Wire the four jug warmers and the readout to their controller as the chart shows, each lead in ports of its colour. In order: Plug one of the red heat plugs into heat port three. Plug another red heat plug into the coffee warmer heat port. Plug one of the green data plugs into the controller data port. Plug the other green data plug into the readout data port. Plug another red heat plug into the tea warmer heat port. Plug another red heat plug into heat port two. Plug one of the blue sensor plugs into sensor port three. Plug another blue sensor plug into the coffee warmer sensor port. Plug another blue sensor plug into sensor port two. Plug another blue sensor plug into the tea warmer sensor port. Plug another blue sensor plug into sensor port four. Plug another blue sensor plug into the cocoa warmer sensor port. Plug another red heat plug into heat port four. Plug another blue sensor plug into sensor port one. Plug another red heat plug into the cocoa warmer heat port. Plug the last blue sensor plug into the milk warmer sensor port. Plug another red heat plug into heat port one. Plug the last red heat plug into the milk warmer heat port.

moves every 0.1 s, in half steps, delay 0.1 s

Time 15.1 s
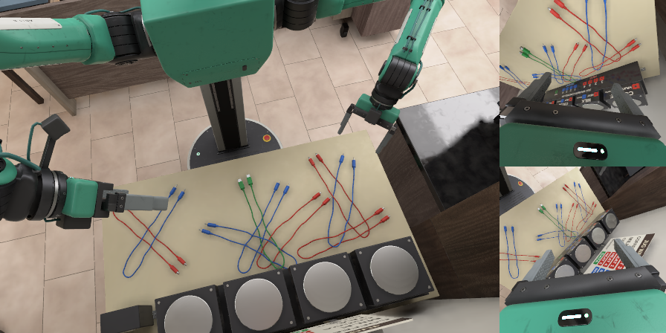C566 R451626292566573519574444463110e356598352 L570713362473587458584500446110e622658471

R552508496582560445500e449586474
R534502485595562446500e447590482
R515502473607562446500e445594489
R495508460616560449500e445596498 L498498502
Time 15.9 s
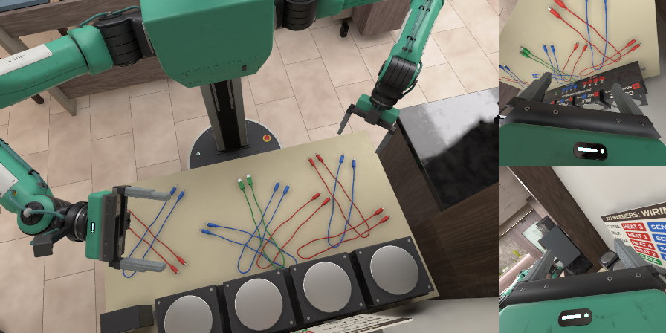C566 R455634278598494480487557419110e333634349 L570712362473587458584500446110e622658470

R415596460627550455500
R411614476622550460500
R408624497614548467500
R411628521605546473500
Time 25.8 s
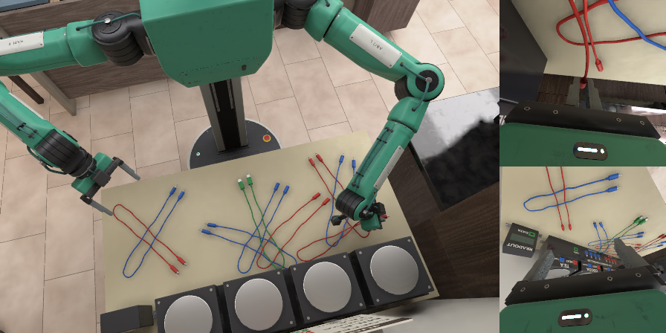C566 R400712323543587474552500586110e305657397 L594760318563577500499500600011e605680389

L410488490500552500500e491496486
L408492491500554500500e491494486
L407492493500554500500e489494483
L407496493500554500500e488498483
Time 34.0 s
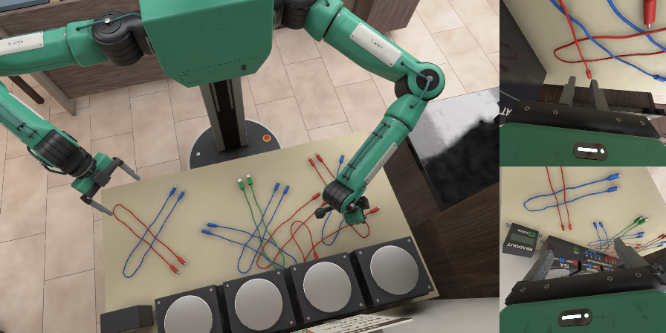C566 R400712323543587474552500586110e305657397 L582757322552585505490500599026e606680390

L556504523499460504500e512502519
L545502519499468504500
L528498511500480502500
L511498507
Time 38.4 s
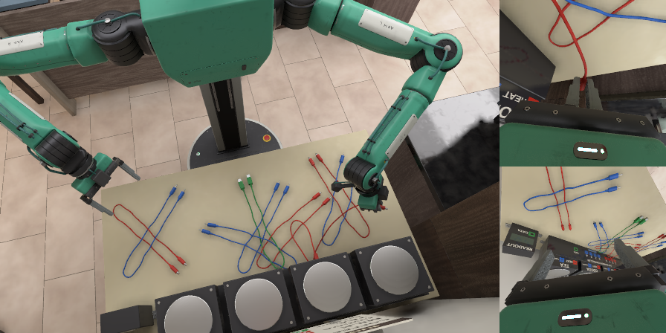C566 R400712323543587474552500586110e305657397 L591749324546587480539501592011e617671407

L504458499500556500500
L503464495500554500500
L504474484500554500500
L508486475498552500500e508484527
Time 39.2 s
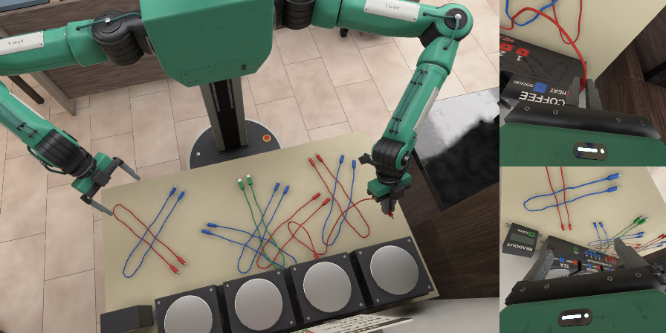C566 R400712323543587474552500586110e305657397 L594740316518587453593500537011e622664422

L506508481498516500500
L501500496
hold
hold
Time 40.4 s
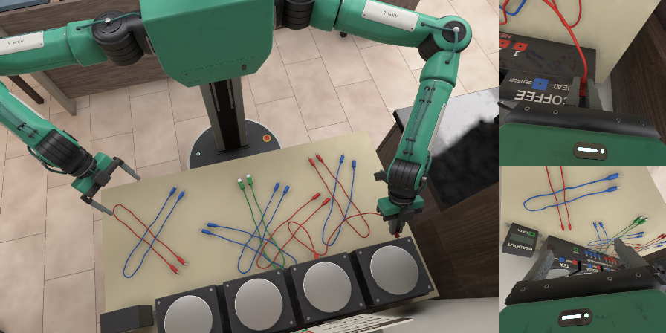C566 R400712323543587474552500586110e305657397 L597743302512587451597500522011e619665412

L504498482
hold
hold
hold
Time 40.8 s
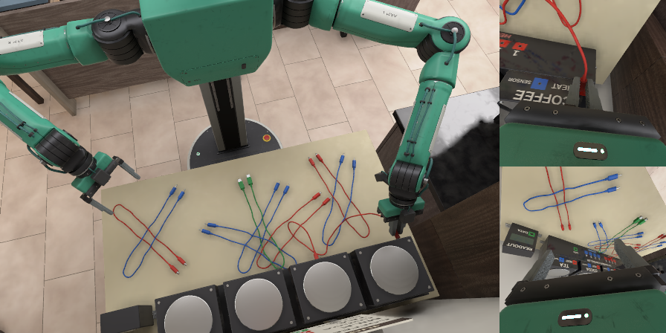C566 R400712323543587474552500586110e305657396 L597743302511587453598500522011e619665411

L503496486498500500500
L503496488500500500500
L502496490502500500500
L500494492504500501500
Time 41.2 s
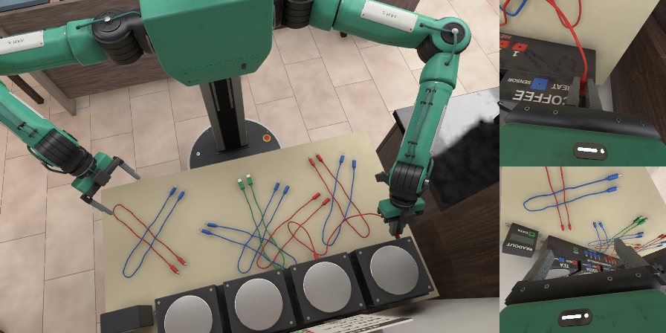C566 R400712323543587474552500586110e305657396 L597743302511588454598499522011e619665410

L499494494504502501500
L499494496503502503500
L500496498503500503500
L500496500504500501500
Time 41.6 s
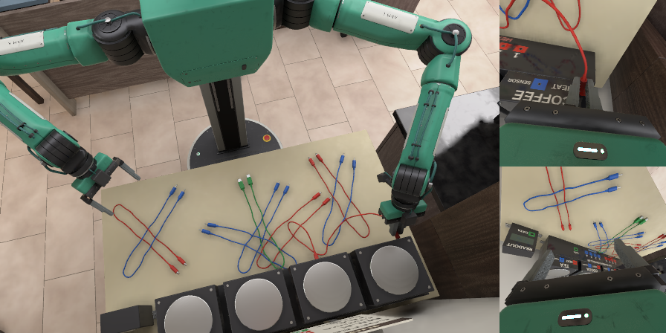C566 R400712323543587474552500586110e305657396 L597743302509591459598500522011e618664408

hold
hold
L499498494
L501498488
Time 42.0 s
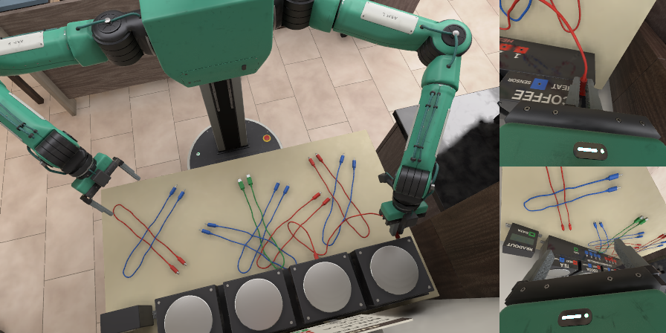C566 R400712323543587474552500586110e305657397 L597743302509592461598500522011e618664408

L504498482
L504500481
L504500482
hold
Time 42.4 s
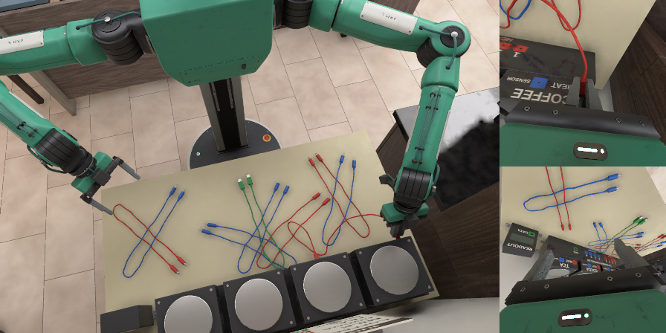C566 R400712323543587474552500586110e305657396 L598743301509592462598500522011e617664406

hold
hold
L503500488
L500500498
L499500506
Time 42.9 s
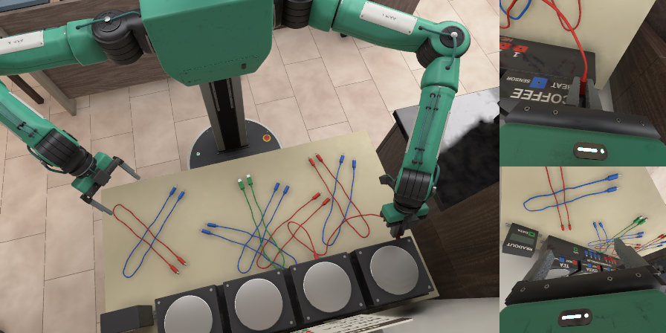C566 R400712323543587474552500586110e305657396 L598743301509592463598500522011e617664406

hold
L497498505
hold
hold
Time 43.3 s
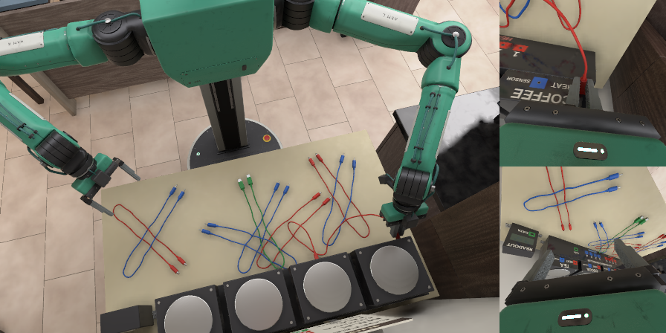C566 R400712323543587474552500586110e305657397 L598743301509592461598500522011e618664407

L497498505500500500511
hold
L499498504
hold
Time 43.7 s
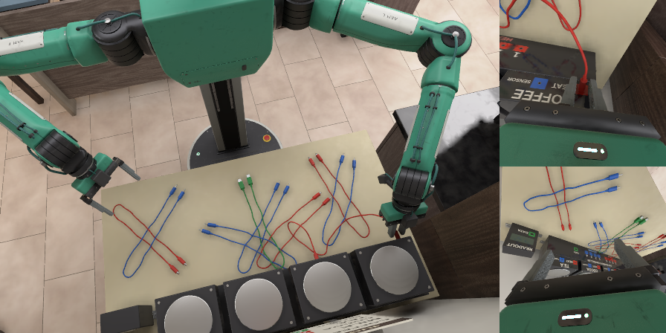C566 R400712323543587474552500586110e305657397 L597743301509592461598499522022e618664408

L499496504
L497478514500502500500
L496456526500506500504
L491452549500522500500e518476547
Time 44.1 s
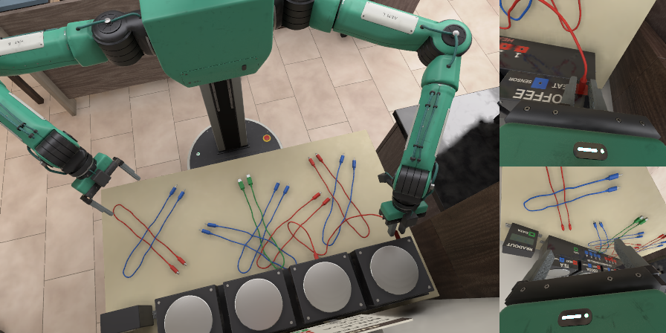C566 R400712323543587474552500586110e305657397 L597741302509592461598500521022e618664409

R499498504 L482460568498540500500
L469474571498550502500
L457488562498554502500
L441502544498556502500
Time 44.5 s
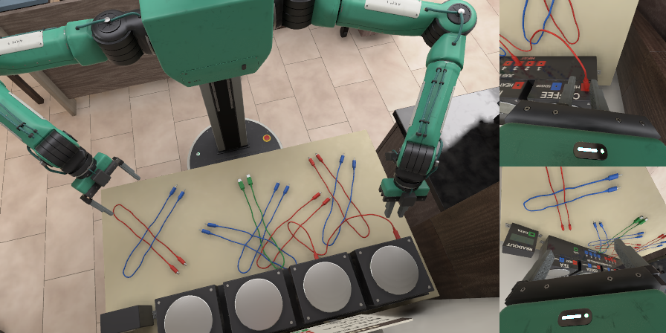C566 R400712323543587474552500586110e305657397 L593733314499591459600500496026e623660422

L425512532500556502500
L418518528500556502500
L418518528500556502500e496502481
L418516528498554502500
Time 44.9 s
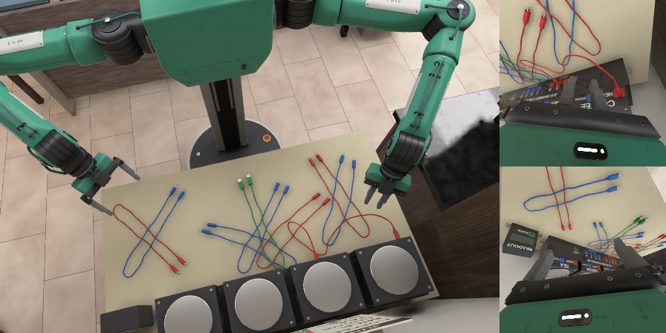C566 R400712323543587474552500586110e305657396 L578735322481591462590500456026e623661426

L418516526498554502500
L418518528500556502500
L418518526500556502500
L418518526500554502500
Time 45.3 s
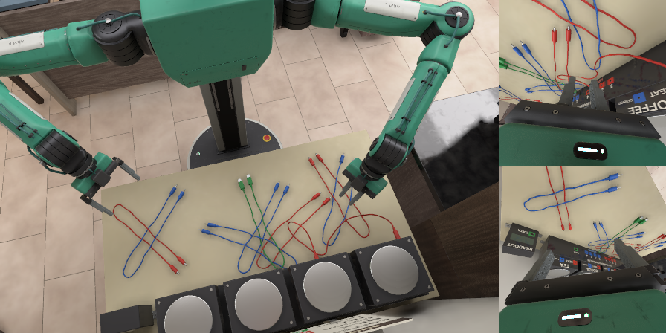C566 R400712323543587474552500586110e305658397 L560739327466590472564500423026e622663420

L418518528500554502500
L420516527500554502500e481514448
L422516527500552502500e478510444
L424516526499550504500e476510443
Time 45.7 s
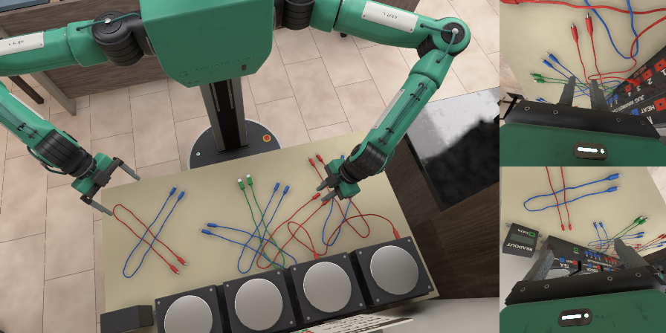C566 R400712323543587474552500586110e305657397 L543743333457589488528501404026e619666411

L426516526499550504500e472516442
L429514525500550502500
L429514525500548502500
L429516525500546502500
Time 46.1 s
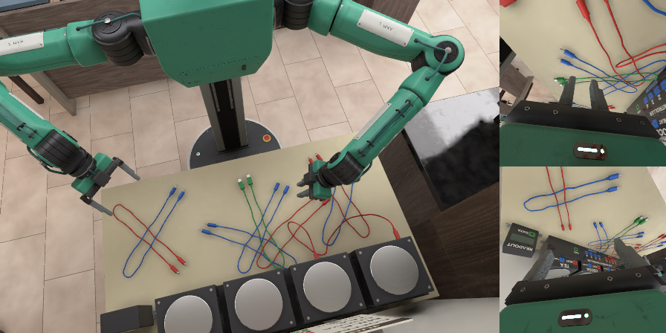C566 R400712323543587474552500586110e305657397 L526747338454589505490501400026e613669399

L431514525502546502500
L431514523502548502500
L433516524500546502500e447518437
L433516524500546500500e441516435
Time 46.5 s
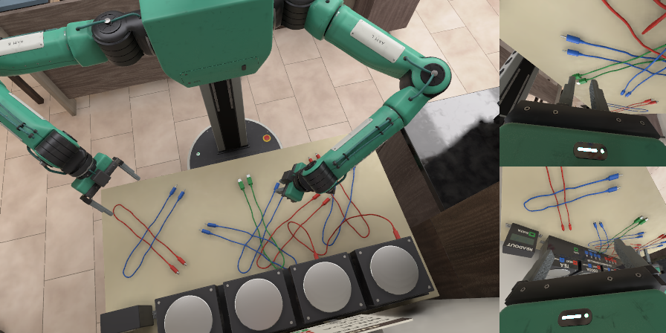C566 R400712323543587474552500586110e305657397 L511750342457588522456501410026e604674386

L433514526500546500500e437516436
L431514525502546502500e434518440
L433514524502546502500e426518440
L433514524502546502500
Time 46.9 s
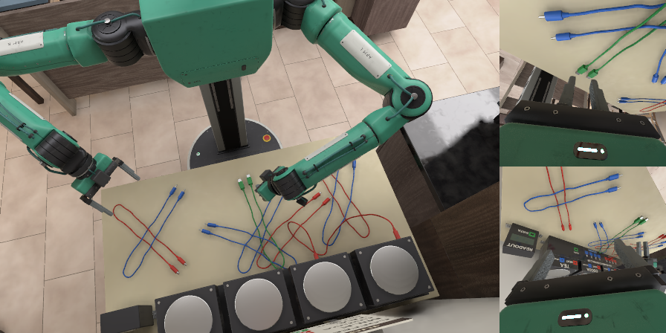C566 R400713323543587474552500586110e305657397 L496754347466587536428501431026e591677372

L435514524500546500500
L446512520500538500500
L460508515500530500500
L479504510500516502500
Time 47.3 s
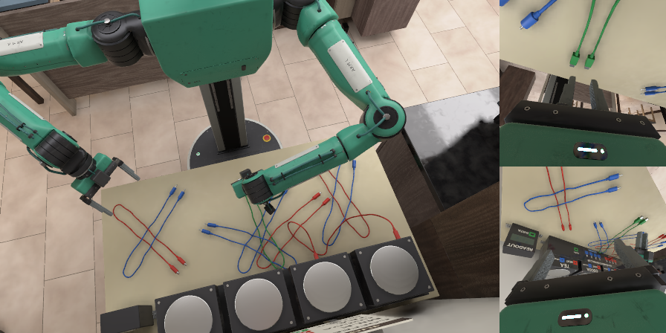C566 R400713323543587474552500586110e305657397 L482757351479586546409501458026e575681361

L495500505
hold
hold
L504526499500500500500
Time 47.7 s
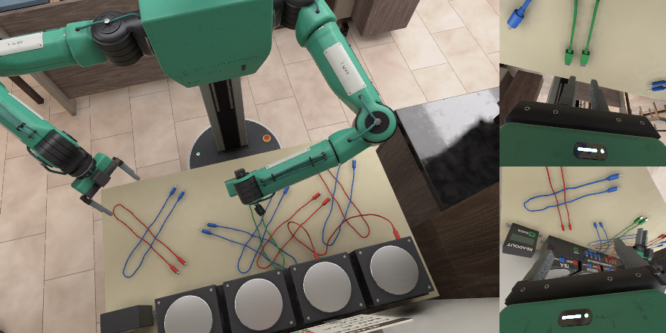C566 R400712323543587474552500586110e305657397 L479758352482586547407500464026e571682360

L504552499e487526501
L504564501500502500500e484528500
L504560499498502500500
L504544501
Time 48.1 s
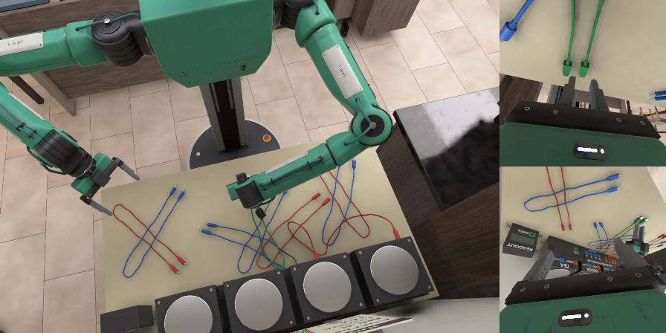C566 R400712323543587474552500586110e305657397 L480767352482586548406500465026e569687360

L502524502
L502512502
hold
hold
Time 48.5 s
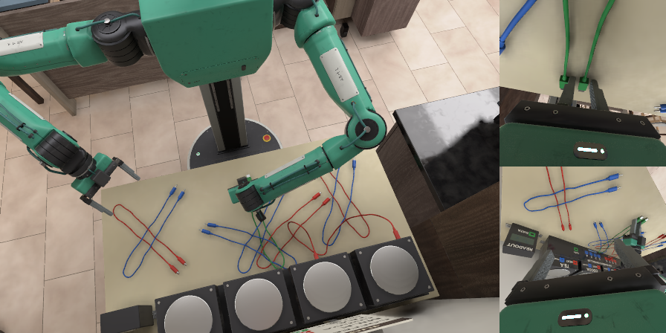C566 R400712323543587474552500586110e305657397 L480774352483586547406500465026e568690360

hold
L502504500
L502508500
hold
hold
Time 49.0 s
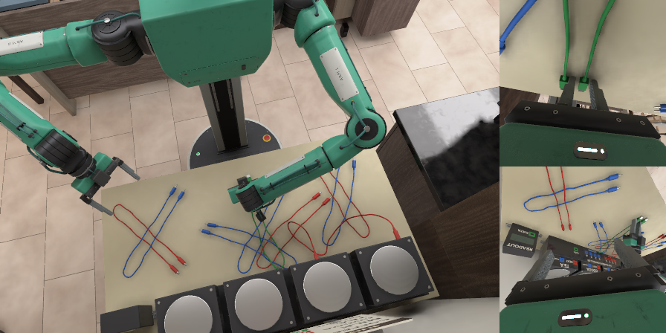C566 R400712323543587474552500586110e305657397 L480774352483586547406500465026e568690360

hold
L502506500
L502504500498500500474
hold
L502502502
hold
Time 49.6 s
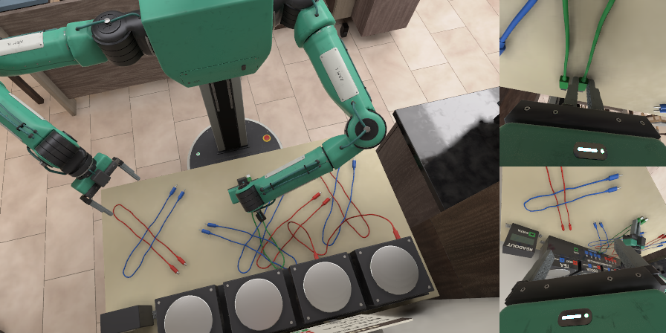C566 R400713323543587474552500586110e305657396 L480774352483586547406500465015e568690360

hold
hold
L503478495500496500500
L505454489500490500500
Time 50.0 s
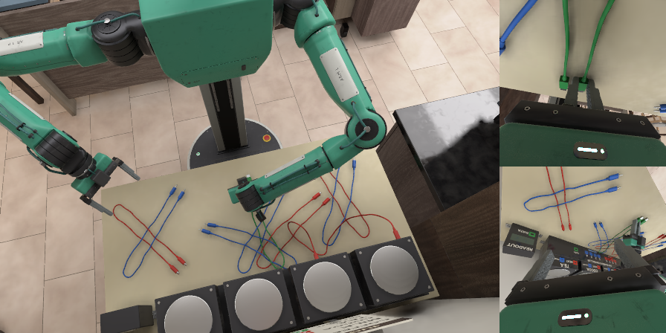C566 R400712323543587474552500586110e305657397 L480773352483587547406500465015e568690360

L500446482500474500500e522470501
L494454480500456500500
L489464475500446500500
L484476470500444502500
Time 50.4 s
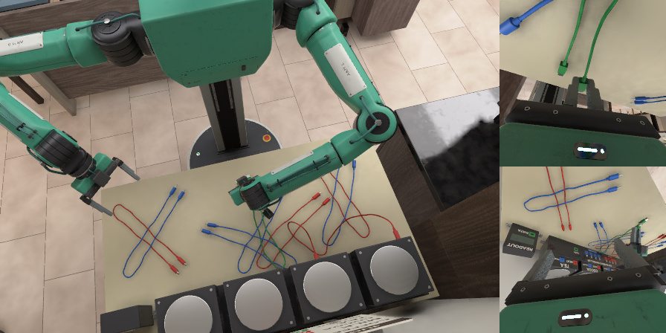C566 R400712323543587474552500586110e305657397 L479763347472587541417501444015e573685361

L482488463500444502500e516498510
L482494461500444500500e509494504
L481494459500444500500
L481494459498444500500
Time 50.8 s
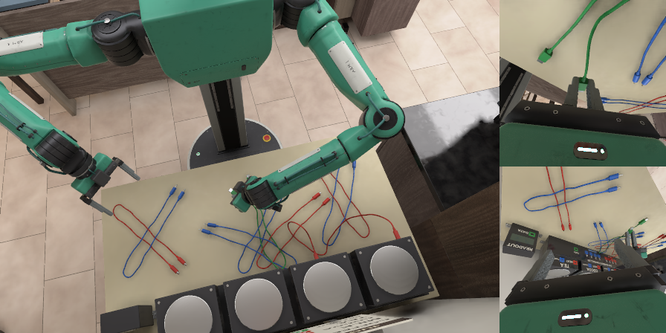C566 R400712323543587474552500586110e305657397 L475761339458587527448501415015e577684363

L480494461498444500500
L482494461500444502500
L483494459500444502500e497490495
L483494459500444500500
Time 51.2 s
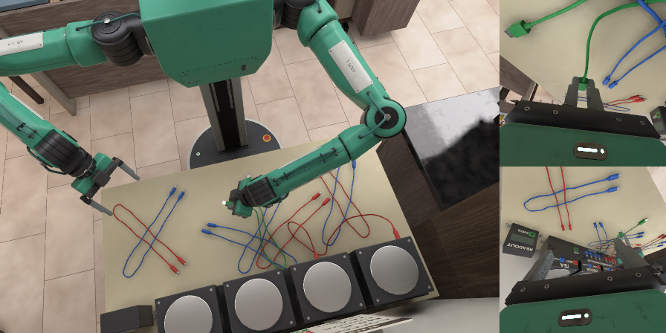C566 R400712323543587474552500586110e305657397 L471760329451587507487501401015e578684364

L481494459498444500500
L480494461500444500500
L482494461500442500500
L482496461500442500500
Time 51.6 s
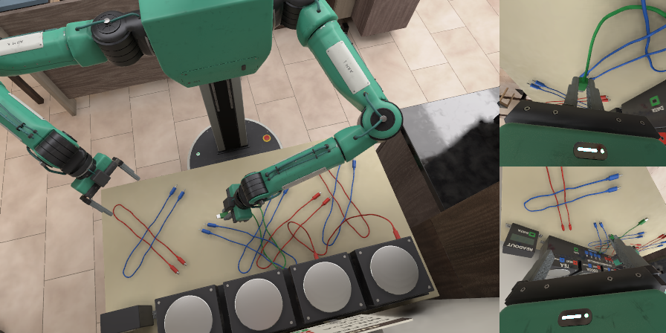C566 R400712323543587474552500586110e305657397 L467759320453587486529500404015e575682362

L482496461498444500500
L483498459498444500500
L483498459500442502500
L483498459500442502500
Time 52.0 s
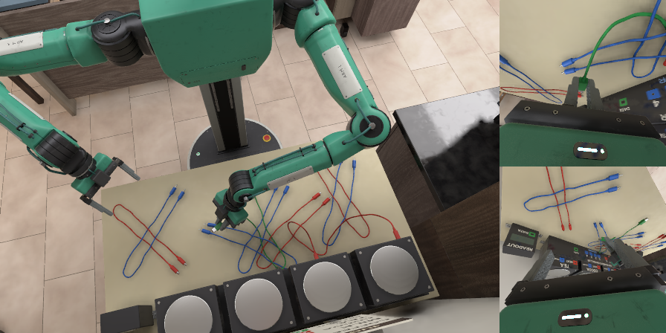C566 R400712323543587474552500586110e305657397 L463759311463587468565500424015e569687360

L482496461500444500500e444526485
L482496461498444500500e439518482
L483498459498444500500
L485500458500444500500
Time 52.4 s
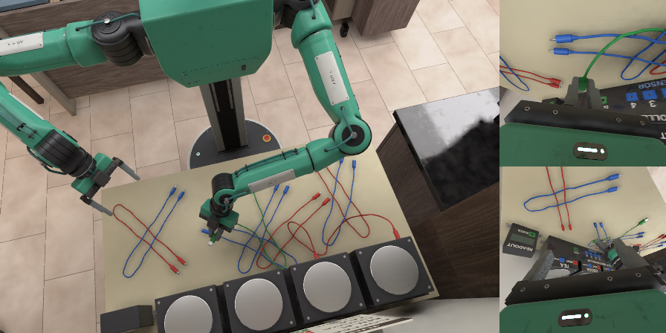C566 R400712323543587474552500586110e305657397 L459759301479587455591500458015e558693357

L492504455500446500500
L499510452500450500500
L503514449500452500500e434510491
L506516448498456500500e434506493
